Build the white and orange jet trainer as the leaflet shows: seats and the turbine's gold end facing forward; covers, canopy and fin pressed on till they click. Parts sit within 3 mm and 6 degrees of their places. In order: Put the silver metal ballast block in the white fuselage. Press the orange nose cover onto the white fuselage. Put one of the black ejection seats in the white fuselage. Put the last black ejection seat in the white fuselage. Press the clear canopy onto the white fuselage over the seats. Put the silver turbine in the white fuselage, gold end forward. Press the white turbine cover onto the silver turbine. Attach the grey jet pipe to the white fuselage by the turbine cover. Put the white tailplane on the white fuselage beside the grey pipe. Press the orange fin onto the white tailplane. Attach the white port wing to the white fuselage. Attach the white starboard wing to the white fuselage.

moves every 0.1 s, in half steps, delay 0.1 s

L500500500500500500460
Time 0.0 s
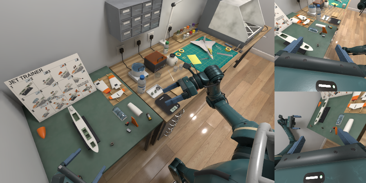C552 R532620338416552485510543590110e617655357 L457643278537545581586517452110e474670194

L502500503498498501460
L505498509498494501460
L511496519494486501460
L519498531491478501460
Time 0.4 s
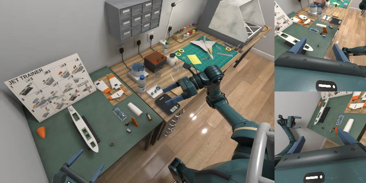C552 R532620338416552485510543590110e617655357 L457643279534546582587517454086e474670194

L524498539489472502460
L530502545488468503460
L532506549485466502464
L532510549486466499500e493496535
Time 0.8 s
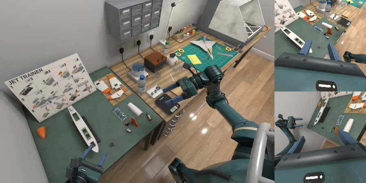C552 R532620338416553485510543590110e617655357 L463643288516554583595515472050e474669195

L531512547486464499500e494498544
L532516546486464499500
L531518544486464497500
L531522544486464497500
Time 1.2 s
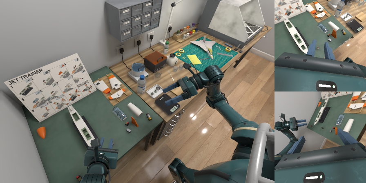C552 R532620338416553485510543590110e617655357 L470646298495563578599512496027e472668204

L531524544486464497500
L530526542485466495500
L531528540486466492500e501482560
L531530540488464491500e494466553
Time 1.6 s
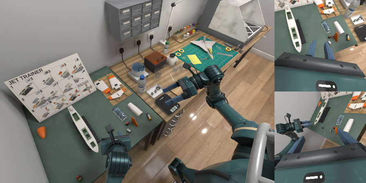C552 R532620338416553485510543590110e617655357 L476651307479571567597509521027e472666218

L530534538489464493500e492460549
L529536536489464493500e496462551
L530540533489464490500e502464553
L529542532489466490500e505464551
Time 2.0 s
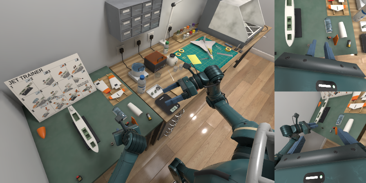C552 R532621338416553485510543590110e617655357 L483659316467578554589506545027e472659229

L526544531491466489500e510470548
L525546529492466486500e514476546
L524552525492464486500e514476543
L521554520493464488500e515478540
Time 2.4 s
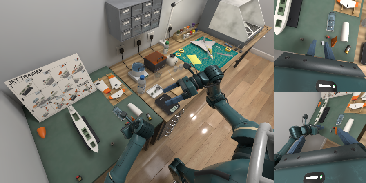C552 R532621338416553485510543590110e617655357 L488669322463584539575503566027e473652240

L519552516494468490500e512482532
L515550514495472489500e513490525
L511538510497478490500e509490518
L508526505498484492500e505490511
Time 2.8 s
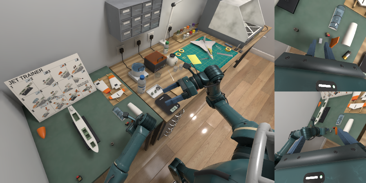C552 R532620338416553485510543590110e617655357 L492680326462589526558501581027e476649247

L501512502
L501504502
hold
hold
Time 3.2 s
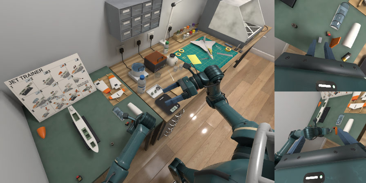C552 R532620338416552485510543590110e617655357 L493682326463590523554500584027e477647249

L500500500
hold
L500500500500498500500
hold
L500500500
L498508501502502499500
L495520503503502498500
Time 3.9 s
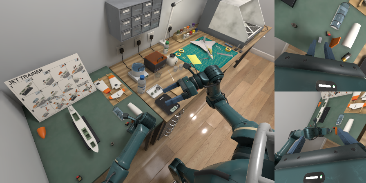C552 R532620338416552485510543590110e617655357 L493682326463590523553500585027e477648249

L491534505503502498500
L488546507505502497500
L489550509505502497500
L489544509505502497500
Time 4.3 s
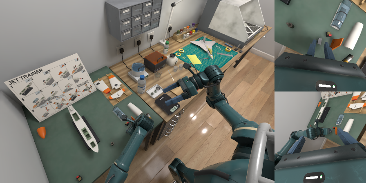C552 R532620338416552485510543590110e617655357 L491689327465590526555497584027e477651246

L492532507
L493520504
L497512502
L497512502500500500473
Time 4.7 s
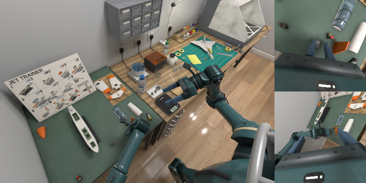C552 R532620338416552485510543590110e617655357 L489695329466590529555494583028e477654245

hold
hold
hold
hold
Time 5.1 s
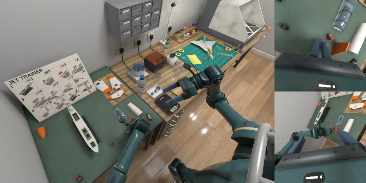C552 R532620337416552485510543590110e617655357 L489695329466589529555494583007e477654245

L503512501
hold
hold
L503512501499500498527
hold
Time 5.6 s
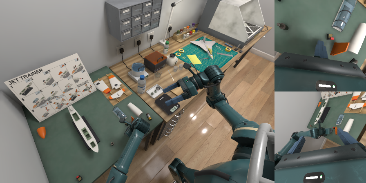C552 R532620338416552485510543590110e617655357 L489695329465589529555494583000e477654245

hold
hold
hold
hold
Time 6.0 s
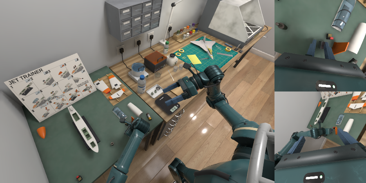C552 R532620338416552485510543590110e617655357 L489695330466589530555493583027e477654245

L500508496
L500500493496500500500
L505490492
L509472492494500501500
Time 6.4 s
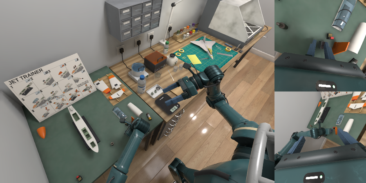C552 R532620338416552485510543590110e617655357 L489695329466589529555494583027e477654245

L511454491495498503500
L513448490495498503500
L513454490495498503500
L509464495497498502500
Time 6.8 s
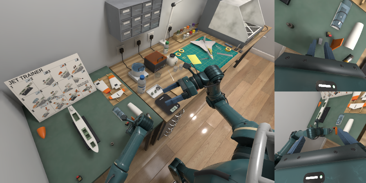C552 R532620338416552485510543590110e617655357 L492686327464590525555498584027e477650247

L505478497498498501500e497478507
L501490497e494480501
Le498492501
L500500500
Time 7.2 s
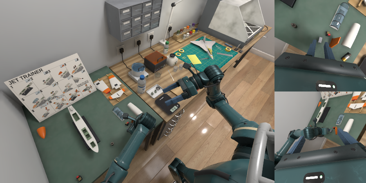C552 R532620338416552485510543590110e617655357 L493682326463590524554500584027e476646248

hold
hold
L500502500
L497514502502500499500
L494526506503502498500
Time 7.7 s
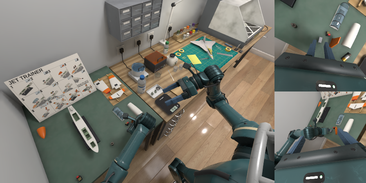C552 R532620338416552485510543590110e617655357 L493682326463590524554500584027e476646248

L491540508505504497500
L490550511507506496500
L490548511505504497500
L492540510503502498500
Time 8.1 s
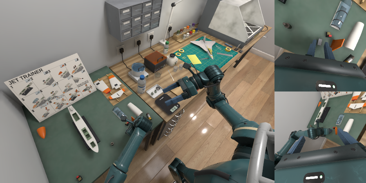C552 R532620338416553485510543590110e617655357 L491691328466590528556495583027e476650246

L492526507
L493518504502502499500
hold
hold
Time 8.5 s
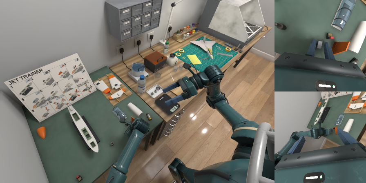C552 R532620338416552485510543590110e617655357 L489697330467590530557494582027e477653245

hold
L501500502500500500473
hold
hold
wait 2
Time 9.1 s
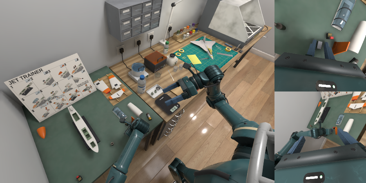C552 R532620338416552485510543590110e617655357 L489697330467590530557493582027e477653245

hold
hold
hold
hold
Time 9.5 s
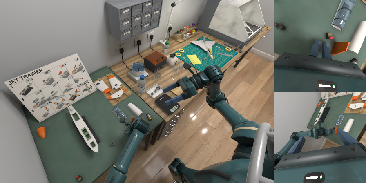C552 R532620338416552485510543590110e617655357 L489697330467590530557493582014e477653245

hold
L500496500
L499486498
L493470497
L487454494499502498500
L477440488501506497500
